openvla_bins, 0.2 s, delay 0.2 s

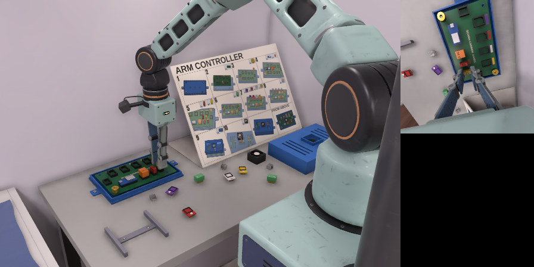R -112 69 1081, 0 90 44, -59 -36 73, 20. Base. Camera 598, -1 -89 -45

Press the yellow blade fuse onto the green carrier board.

128 134 131 128 128 128 0 128 128 128
